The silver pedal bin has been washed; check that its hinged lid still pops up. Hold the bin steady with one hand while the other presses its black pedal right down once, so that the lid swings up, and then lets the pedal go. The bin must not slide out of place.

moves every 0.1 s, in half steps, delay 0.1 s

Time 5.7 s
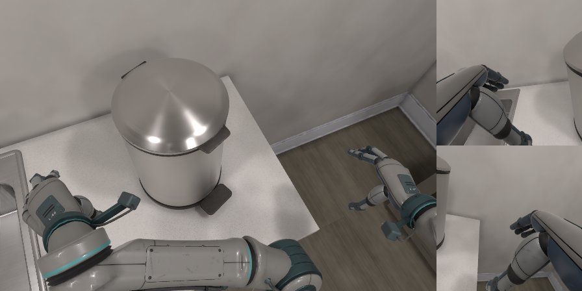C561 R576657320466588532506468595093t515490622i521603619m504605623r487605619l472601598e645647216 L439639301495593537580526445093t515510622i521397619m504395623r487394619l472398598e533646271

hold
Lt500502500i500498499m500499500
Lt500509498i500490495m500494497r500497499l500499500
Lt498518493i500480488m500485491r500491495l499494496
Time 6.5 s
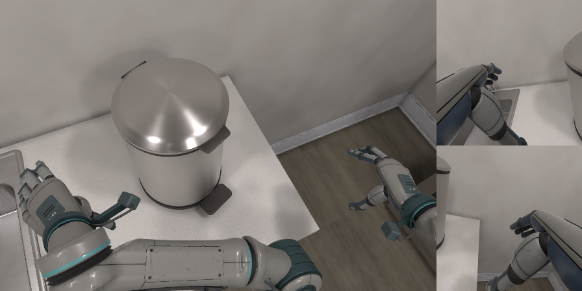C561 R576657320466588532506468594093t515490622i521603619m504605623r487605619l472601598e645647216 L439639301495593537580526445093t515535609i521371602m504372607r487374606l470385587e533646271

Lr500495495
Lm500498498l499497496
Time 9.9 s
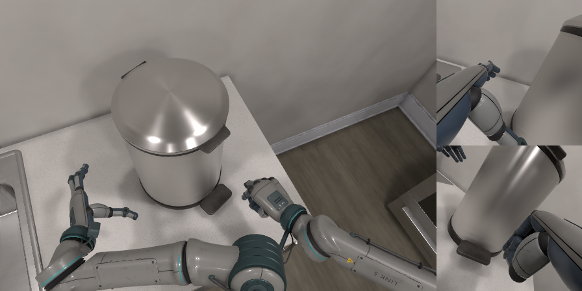C561 R518697322465589531444454569000t521545580i518550619m506536586r491531578l481532571e623657245 L444681323558549565573503432093t515537605i521370599m504368603r487367600l468376577e517643272

R458540512509480494500 L525520527515508478500
R476526512507484496500 L516510517512506483500
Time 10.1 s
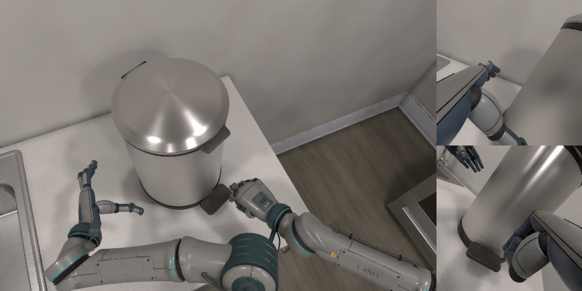C561 R514701323465589531439454564000t521545580i518550619m506536586r491531578l481532571e620658247 L447683326563542566572501430093t515537605i521370599m504368603r487367600l468376577e516643272

R489514507503490497500 L508504508508504490500
R497506503502496500500
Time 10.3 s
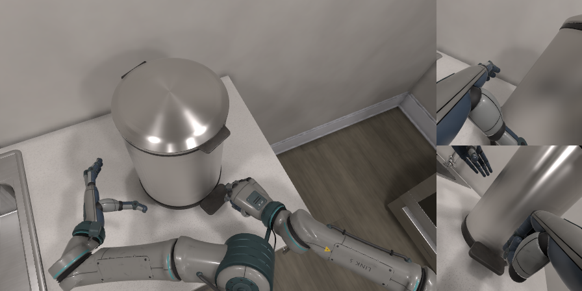C561 R512704324465588531434453559000t521545580i518550619m506536586r491531578l481532571e618662250 L448684327567535566570500429093t515537605i521370599m504368603r487367600l468376577e514642272

hold
L500500500500500500500
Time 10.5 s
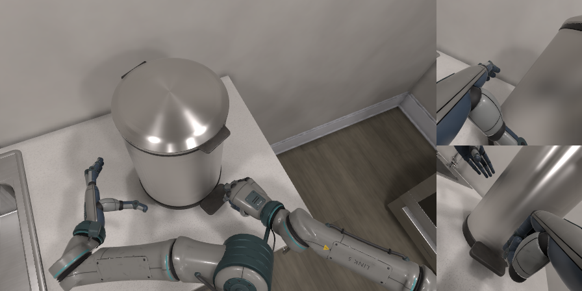C561 R512704324465588531434453558000t521545580i518550619m506536586r491531578l481532571e618662251 L449684327567534566570500429093t515537605i521370599m504368603r487367600l468376577e514642272

Lt500499500i500502501m500501501r500502502l500501502
L511504510t500491507i500512510m500512510r500512510l503509511
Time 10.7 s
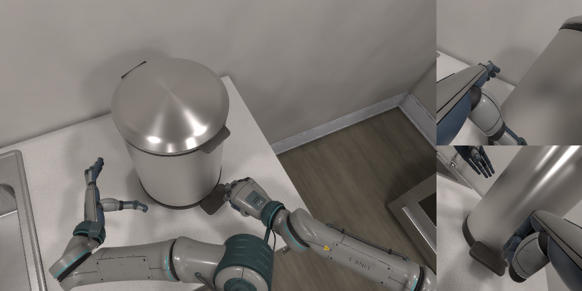C561 R512704324465588531434453558000t521545580i518550619m506536586r491531578l481532571e618662251 L449684327567534566570500429093t515537605i521370599m504368603r487368600l468376577e514642272

L524506523t500489510r500512510
L538508536t500493507i500499500m501500500r500505504l501503504
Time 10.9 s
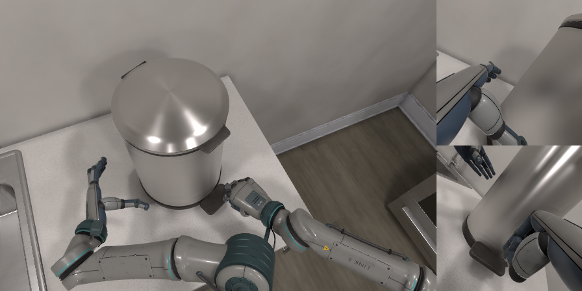C561 R512704324465588531434453558000t521545580i518550619m506536586r491531578l481532571e618662251 L450684329567534566570500429093t515533608i521376605m504374608r487374606l470381583e514643272

L548508544t500497501i500499499m500498499r500503502l501502502
L540508540t501500500i500503502m500503503r500502501l501501502
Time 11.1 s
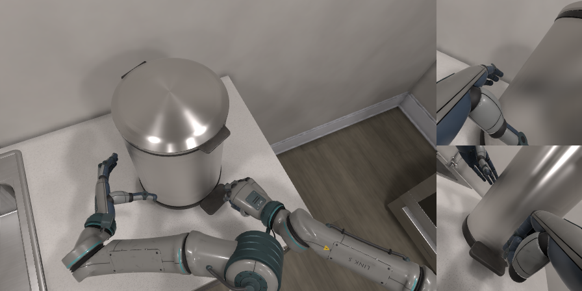C561 R512704325465588531434453559000t521545580i518550619m506536586r491531578l481532571e618662250 L456685335567535566570500429093t515528613i521375605m504374608r487377608l470383586e521646275

L527506526t500497501i500506504m500505504
L513504513t500497502i500504504m500505504l500501501
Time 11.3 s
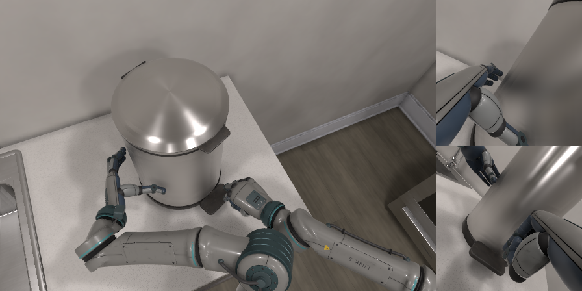C561 R512704325465588531434453559000t521545580i518550619m506536586r491531578l481532571e618662250 L459686337567535566570500429093t516528613i521379607m504377611r487379609l471385587e523647275

L505502505t500497502i500500499m500500499
Lt500497502r500503502l500502502
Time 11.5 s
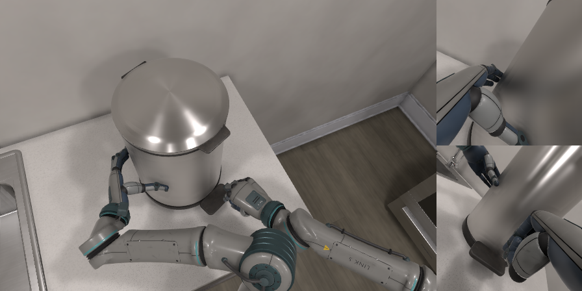C561 R512704324465588531434453559000t521545580i518550619m506536586r491531578l481532571e618662251 L460686338567534566570500429093t515526614i521380608m504379613r487380610l471385588e525647276

Lt500497502i500501500m500500499r500503503l500503503
hold
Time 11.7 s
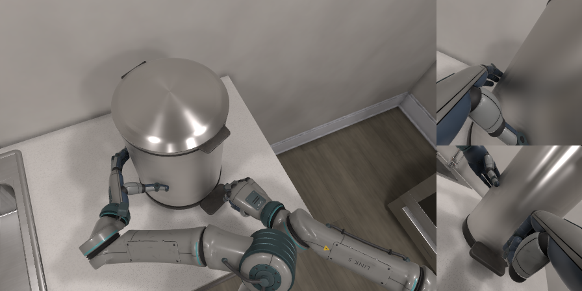C561 R512704324465588531434453558000t521545580i518550619m506536586r491531578l481532571e618662251 L460686338567534566570500429093t515526614i521380607m504378611r487381611l471386589e525648276

Li500502502
Lt500498502
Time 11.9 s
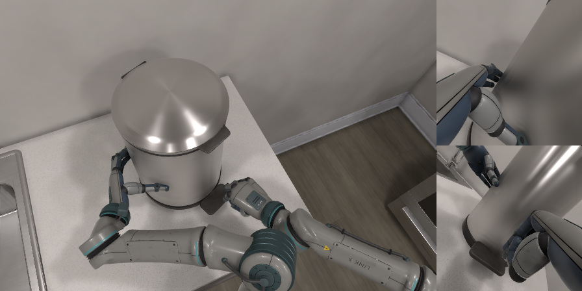C561 R512704324465588531434453559000t521545580i518550619m506536586r491531578l481532571e618662251 L460686338567534566570500428093t515526614i521379607m504379612r487383612l471388590e525647276

R495506505
R488512509
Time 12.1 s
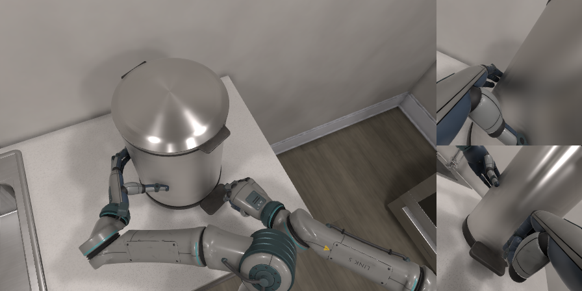C561 R512704324465588531434453559000t521545580i518550619m506536586r491531578l481532571e618662251 L460686338567534566570500428093t515526615i521380608m504379612r488383613l471388591e525647276

R481526515
R478538518 Lt500497501
